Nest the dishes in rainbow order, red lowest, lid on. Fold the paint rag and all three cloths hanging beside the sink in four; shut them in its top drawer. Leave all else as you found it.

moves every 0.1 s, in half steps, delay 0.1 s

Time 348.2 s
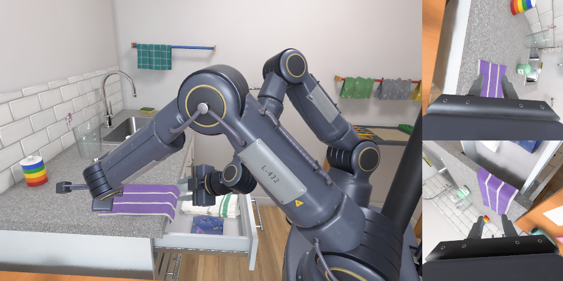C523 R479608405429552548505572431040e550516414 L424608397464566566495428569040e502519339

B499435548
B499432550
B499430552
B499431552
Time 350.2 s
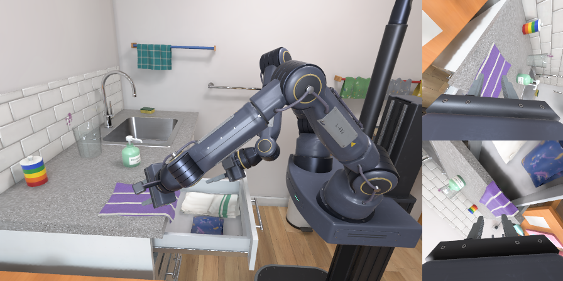C523 R497608428416552514534572439040e558516468 L451608398439566545466428561040e547519379

R496504515510488503500 L527504508509488505500
R493506519512484503506 L537506510511484505506
R489508524515480504500 L545506511513478504500
R490508526517478505500 L552508515517476505503
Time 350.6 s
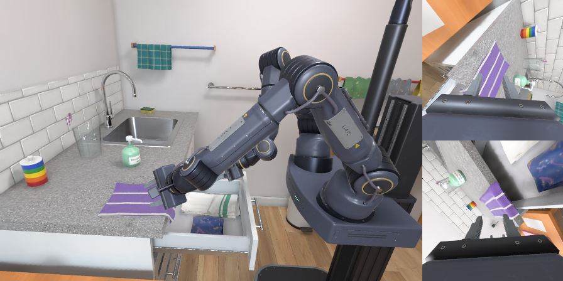C523 R496609431414550511537576447046e557516469 L456609399434562543463424553046e550517375

R490510528519476505500 L560512517519476505500e513484514
R487512532521474506505 L562512516519472505503
R486512534521474506500 L558510514519470505500
R487512532521474506503 L561510513519470505500
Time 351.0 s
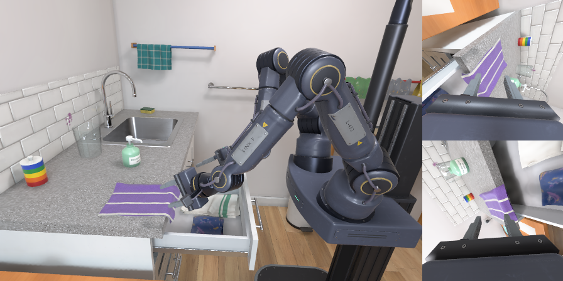C523 R492612438411545501542585468051e556516472 L469612403423553537457416532052e554513376

R487516530521474506500 L559514513519470507500
R487522530521474508500 L557520512518472509504
R488532526519478514500 L547530509517476513500
R490544520516484517500 L535542508515480519500
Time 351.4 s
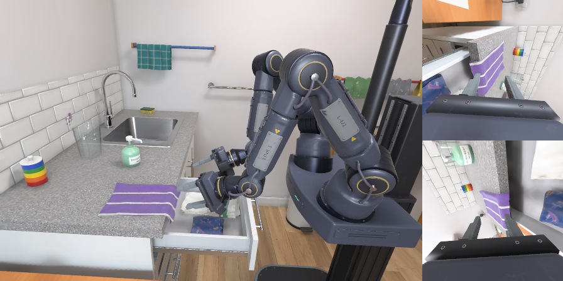C523 R489616444409540490541591490054e553518476 L482616405414543526458410511056e552513385

R490554512509490519500e447576481 L519552505510488522500
R490560506504496524500e443594473 L510560503506494524500
R493556502502498523500 L501558502504496524500
R496548501503500520500 L499552504503498520500
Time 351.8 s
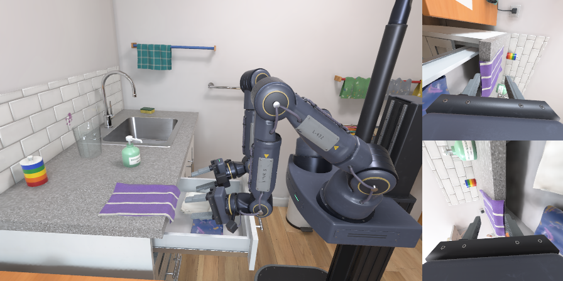C523 R487626446405529487529596498054e542533472 L485626406407529521470405502056e538530392

R500534500502500515500 L498536501502500515500
R502524499499500510500 L499524502501502511500
R502512501500500506500 L501512502500500506500
hold
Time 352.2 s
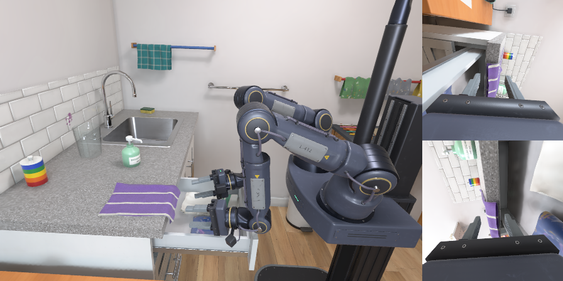C523 R486635446402517486518598499054e537547467 L484635406404518521482402501056e530547394

L502500501
hold
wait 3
R502500501 L500498500
hold
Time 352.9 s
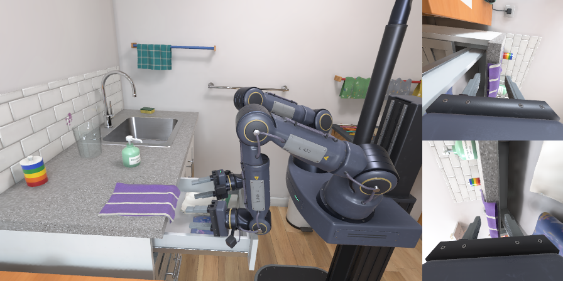C523 R486635446402517486517599500054e537548466 L484636406404517521482402501056e529548394

L500498500
hold
hold
R494500500499500502500 L495500503499500502500
R484502499499500504500 L486502506501500504500
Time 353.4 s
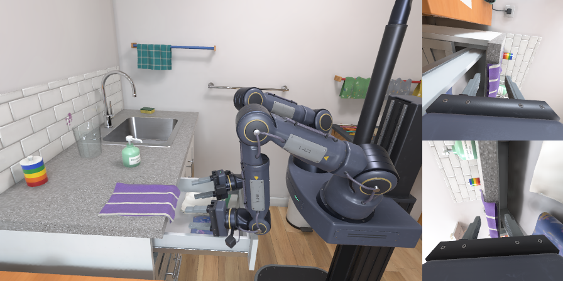C523 R486636446402517486517599500054e537549466 L484635406404517521482402501056e529548394

R471506498500500506500 L473506509500500506500
R464506496500500508500 L464508509500500508500
R464506494500500506500 L464508509500500508500
R468504495501500504500 L471504508500500506500
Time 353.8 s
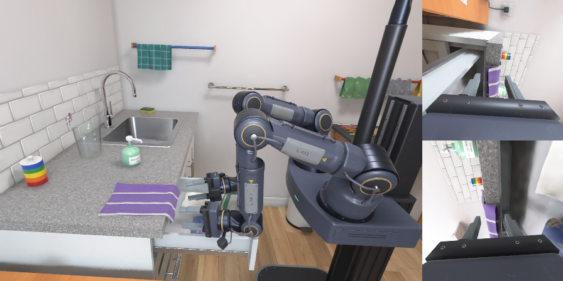C523 R479637445402512486512599499054e536552466 L477637408403512521488401501056e528551395

R476502497 L477500506
R479498500499500502500 L480496505
R480496498 L480496505
R480498498 L480496505
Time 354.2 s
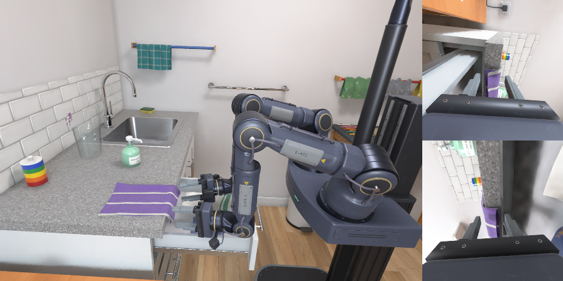C523 R473637444401510486510599499054e535554466 L472637409403510521490401501056e528553396

R482498499 L480498505
R484496499e497500510 L482496505
R488492499 L491494504
R494492498 L495492503
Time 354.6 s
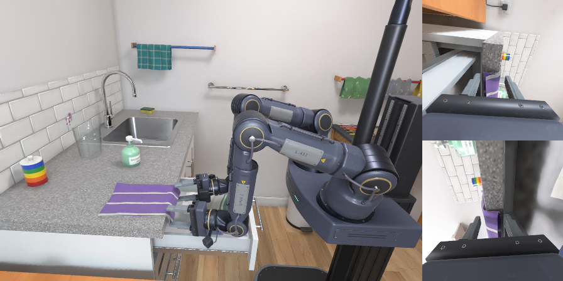C523 R469637444401510486510599499054e535555466 L467637410403510521489401501056e528553396

R500492500 L500492500
R502492501 L502492501
R504492501 L502492501
R504492501 L502490501
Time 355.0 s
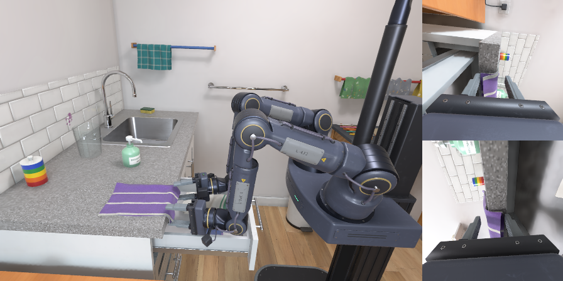C523 R468636443401510486510599499054e535554467 L467636410403510521490401500056e528552396

R504492501 L504492501
R504492499 L506494502
R506492500 L506494502
R508494500 L508494500500500500497
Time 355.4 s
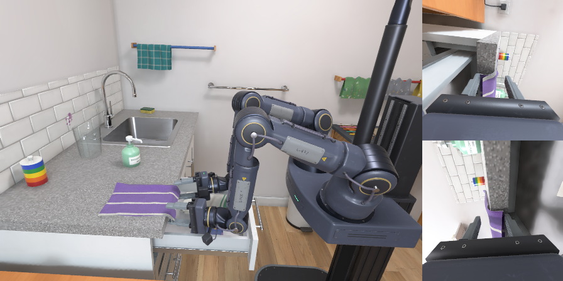C523 R469635443401510486511599499054e535552467 L467635410403510521489401501056e529550396

R508494500 L508494500
R508494500500500500497 L508494500
R508494500500500500497 L508492500
R508494500500500500496 L508492500499500502497
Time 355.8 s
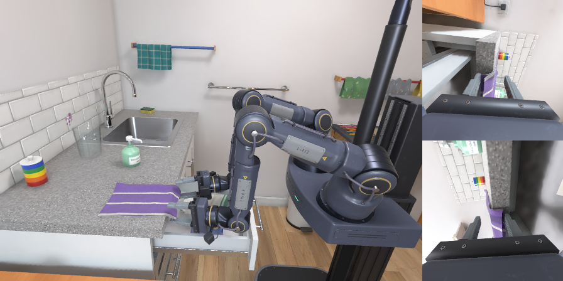C523 R470633443401510486511599499054e536551467 L469634410403511521489401501053e529549396

R508492500 L508492500
R506492502 L508492500500500500497
R506492502500500500497 L506490500
R504490501 L504490501500500500497
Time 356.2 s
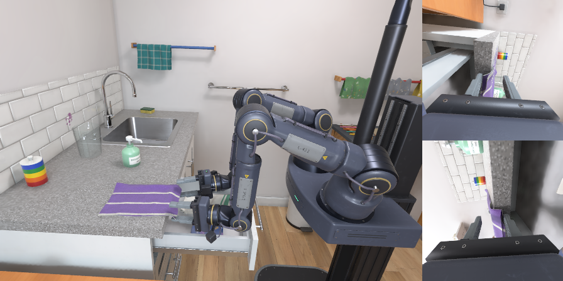C523 R471632443402511486511599499047e536550467 L470632410403510521490401501047e529548396

R504490501499500502497 L502490501
R502490501 L502490501
hold
R502496501
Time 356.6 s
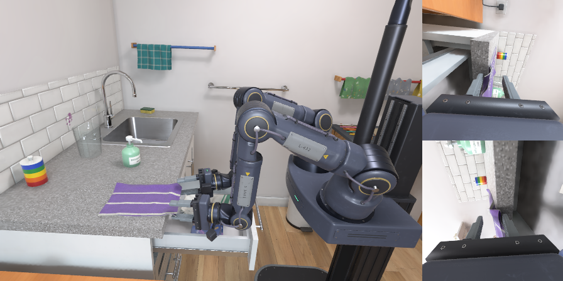C523 R471630443401510486510599499044e537548467 L470630410403510521490401501044e530546396

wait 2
R504494501 L504494501
R504490501500500500497 L504490501500500500497
R502486501 L502486501
R502486501500500500495 L502486501500500500496
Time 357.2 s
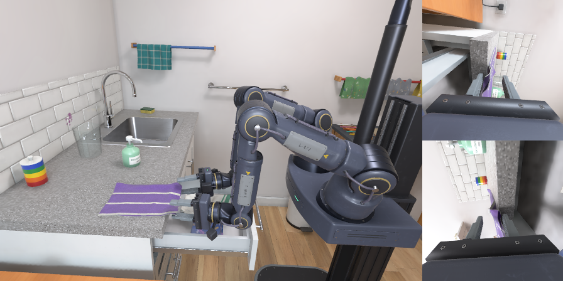C523 R472630443401510486510599499044e537547467 L470630410403510521490401501044e530545396

R502488501 L502488501
R500492500 L500490500
R496494501 L498494501
R494494500500500500497 L495496503500500500496
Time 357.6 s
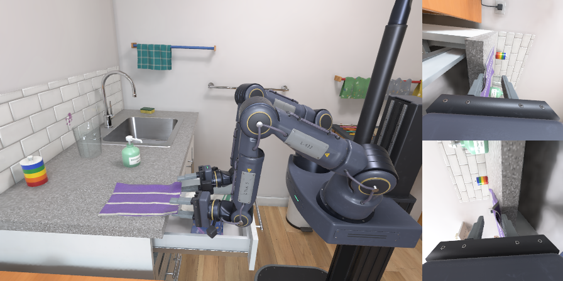C523 R472628443401510486510599499039e538545467 L470627410403510521490401501040e531543396

R493496502 L493496502
R494498500 L492496500
R494498500 L494498500
R494498500 L494498500
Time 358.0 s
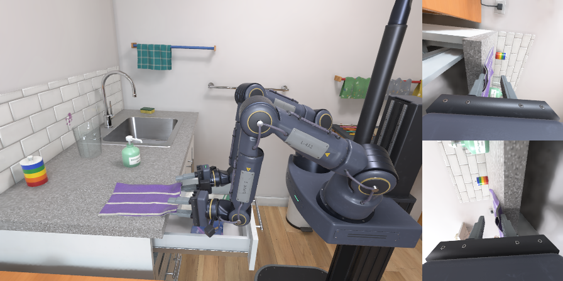C523 R470627443401510486510599499036e538545468 L468627410403510521489401501036e531543396

hold
R501498502500500500497
R502498501500500500497
R502498501
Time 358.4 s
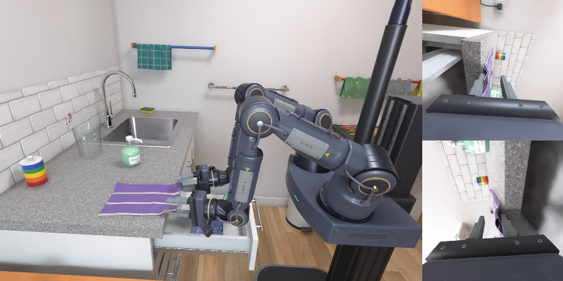C523 R469627443401510486510599499036e538545468 L467627410403510521490401501036e531543396

R502498501
hold
hold
R502498501500500500495 L502498501500500500495
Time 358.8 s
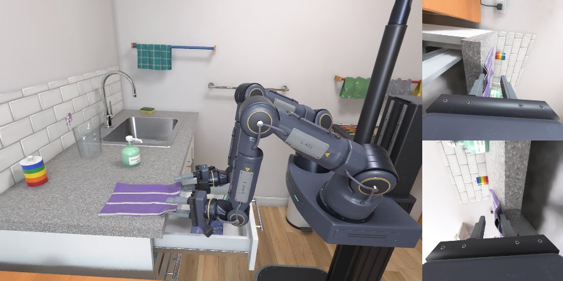C523 R469627443401510486511599499033e538545468 L467627410403510521489401501036e531543396

hold
R502498501500500500497
L501498502500500500495
L501498502500500500495
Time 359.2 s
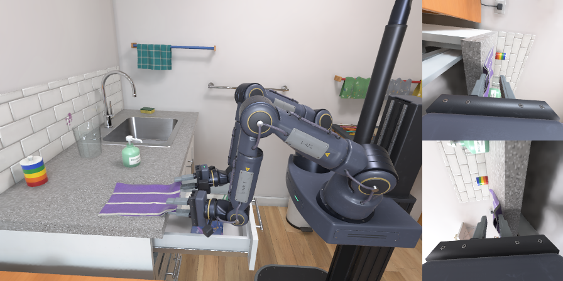C523 R469627443402511486511599499025e538545468 L467627410403511521489401501028e531543396

L502498501499500502496
R502500501499500502495 L502500501499500502495
R504504501 L502506501
R504508501500500500495 L504508501500500500495
